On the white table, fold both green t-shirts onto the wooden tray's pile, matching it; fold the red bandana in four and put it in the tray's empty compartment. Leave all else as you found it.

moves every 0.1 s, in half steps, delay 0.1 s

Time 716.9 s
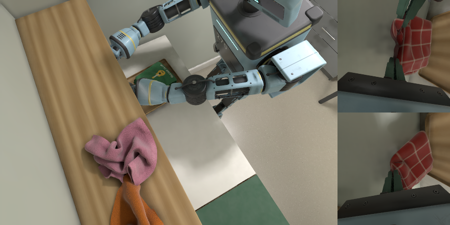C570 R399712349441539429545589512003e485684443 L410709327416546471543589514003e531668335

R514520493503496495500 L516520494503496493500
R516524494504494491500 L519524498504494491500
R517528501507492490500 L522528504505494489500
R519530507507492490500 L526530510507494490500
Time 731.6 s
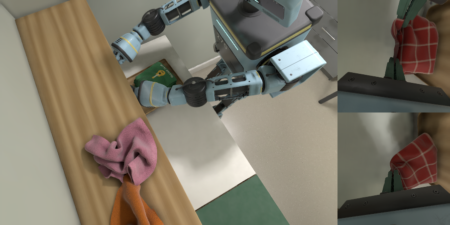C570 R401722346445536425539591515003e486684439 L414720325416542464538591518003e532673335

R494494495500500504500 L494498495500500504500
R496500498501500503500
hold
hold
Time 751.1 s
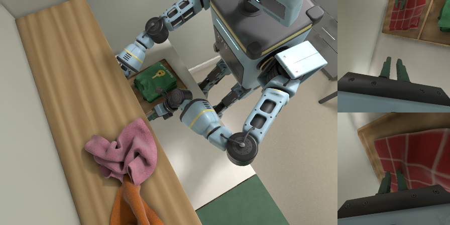C570 R415754350456578456564562546017e491683424 L482718320435573480560566545017e565657274

R497506496
R496506498
hold
hold
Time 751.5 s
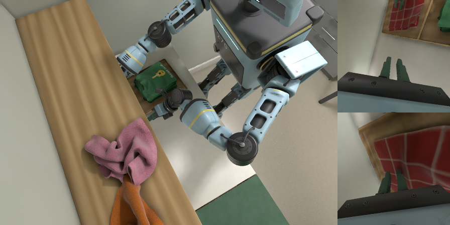C570 R414754349456578455564562546017e494683417 L482718320435573480560566545017e565657274

hold
R502486501
R505472503
R510458507502502501500
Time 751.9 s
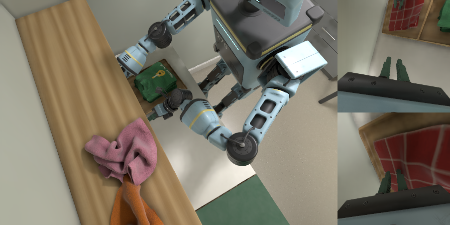C570 R414753348456578456564562546017e493682419 L482718320435573480560566545017e565657274

R520452509503502504500
R526450515504504506500
R531454519503506508500
R532454517502508510500
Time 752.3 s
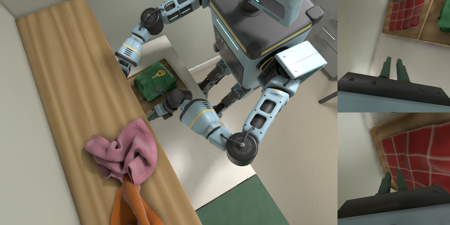C570 R418744351453578458563563546017e484675434 L482718320435573480560566545017e565657274

R534454518504508511500
R536456517504508511500
R536456517502508510500
R537458515503506508500
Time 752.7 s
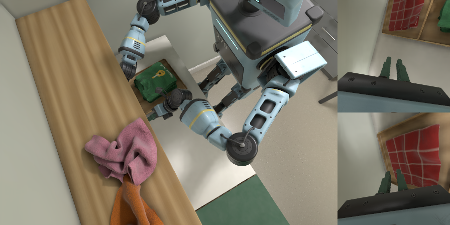C570 R425734355444574463560567544017e480669444 L482718320435573480560566545017e565657274

R537462515503506508500
R532472511501506507500
R523480508500504504500
R511488505e498488504
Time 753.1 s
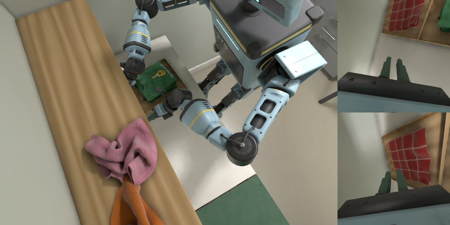C570 R433726358438571467558570542017e479666449 L482718320435573480560566545017e565657274

hold
hold
hold
hold
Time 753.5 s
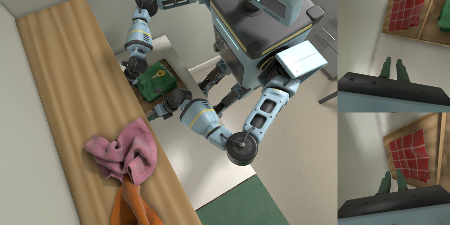C570 R434724358437571467558570541017e479665450 L482718320435573480560566545017e565657274

hold
R508490502499500502540 L506492501500500500540
R516478503496498503540 L513484500500500500540
R525468507494496504540e498502528 L520478496500500500540
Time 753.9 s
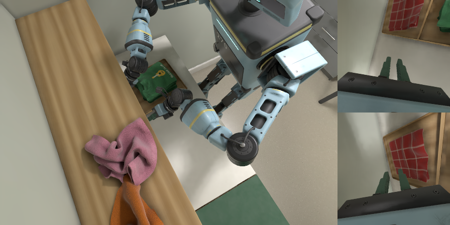C570 R435723358437570467557571541033e479665450 L483717320435573480560566545025e565657274

R532464508493496506537e500512533 L522476495500500500540
R537466511494496504500e502520534 L523476493500500500530
R541468511492496503500e504522535 L524480491
R546474511493494501500e504516533 L522484491
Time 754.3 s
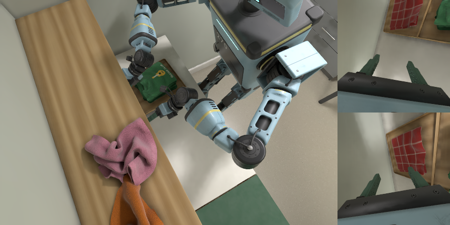C570 R442716360436566461554575539077e479666457 L488712319435573480560566545077e569654271

R544476510494494499500e504514529 L520486490
R535484510496496500500e505516522 L516490490
R526494506497496501500e504518515 L512496493
R512496503498498499500e503510508
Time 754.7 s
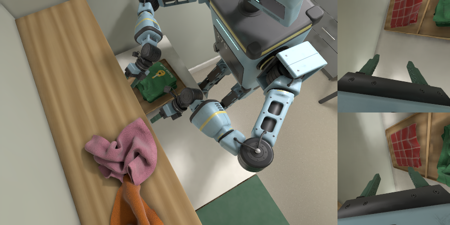C570 R451712362437565456552576538077e480670463 L492709317435573480560566545077e573652269

hold
R500500500500500500500
hold
hold
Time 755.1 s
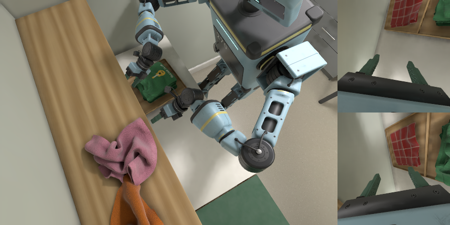C570 R452711363438564455552577538077e480671464 L492709316435573480560566545077e574652268

B493501500
B482503500
B469505500
R508494502 B458506500
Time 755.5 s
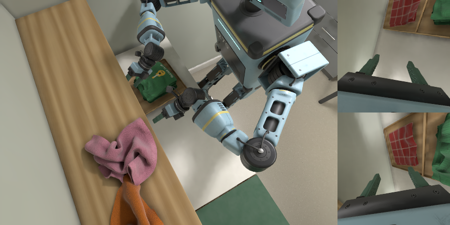C570 R456712364438565455552576538077e483672465 L496710317436574480561565545077e577652269

L506496501 B448508500
B442509499
B438509499
B436509500
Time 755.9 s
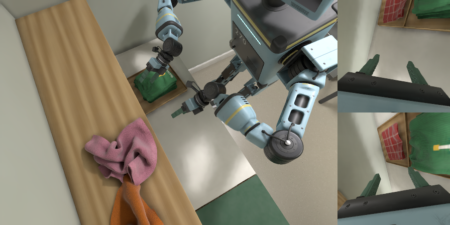C570 R479711370438564455552576538077e503672471 L519709324435574480560566545077e597652275

B438510500
B442509499
B448508499
B457506500
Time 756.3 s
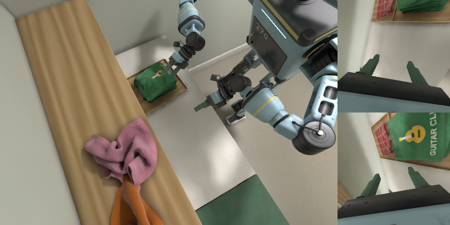C570 R505711378438564456552577538077e529672478 L545709331435573480560566545077e623652282

B468505500
B481503500
hold
hold
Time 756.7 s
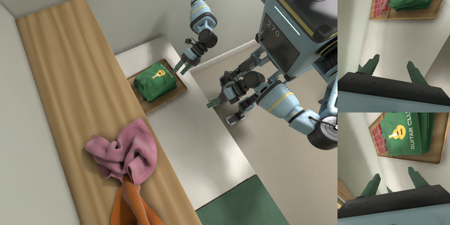C570 R517711381437564455552577538077e544672482 L557709335435573480560566545077e637652286

hold
hold
hold
hold
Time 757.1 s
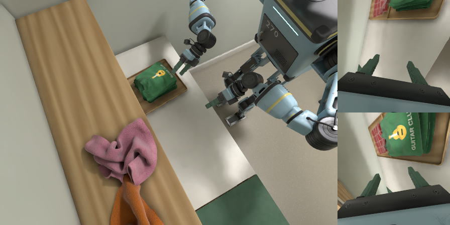C570 R515711381438564456552577538077e543672482 L555709334435573480560566545077e637652286

hold
hold
hold
hold
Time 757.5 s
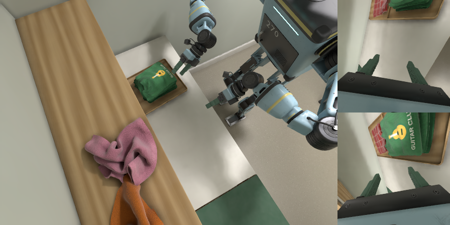C570 R515711381438564456552577538077e544672482 L556709335435573480560566545077e637652286

B495500500
B483500500
B467500500
B454500501
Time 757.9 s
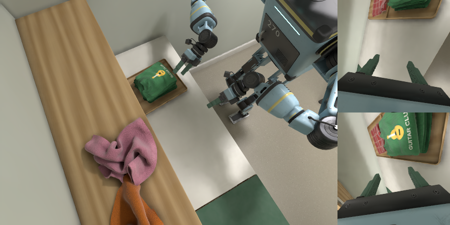C570 R518712382438565456553576538077e546671483 L559710336436574480561565545077e640652287

B446500501
B445500500
B451500500
B463500500
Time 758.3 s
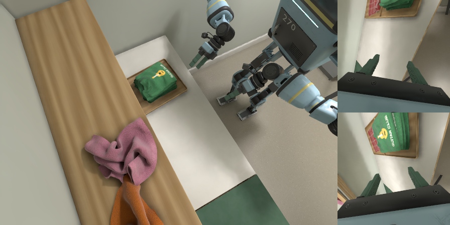C570 R541711392438564455552577538077e566671492 L581709346435573480560566545077e659652296

B479500500
hold
hold
hold
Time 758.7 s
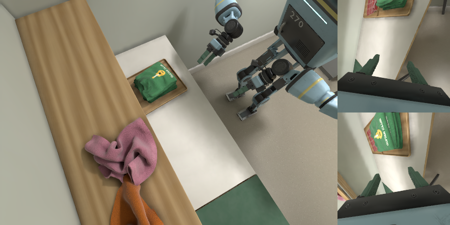C570 R548711395438564455552577538077e576672497 L588709349435573480560566545077e670652301

hold
hold
hold
hold
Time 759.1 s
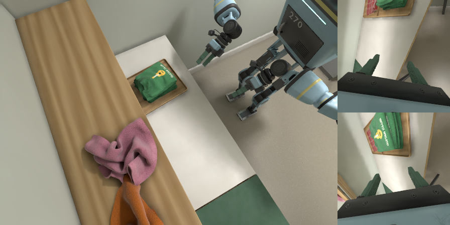C570 R547711395438564455552577538077e575671496 L587709349435573480560566545077e669652300

hold
hold
hold
hold
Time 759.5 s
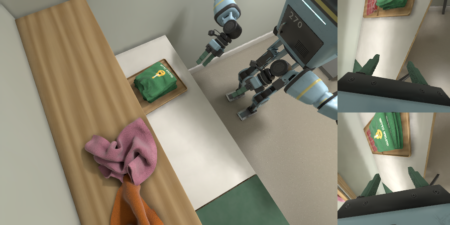C570 R547711395438564455552577538077e575671496 L587709349435573480560566545077e669652301

hold
hold
hold
hold
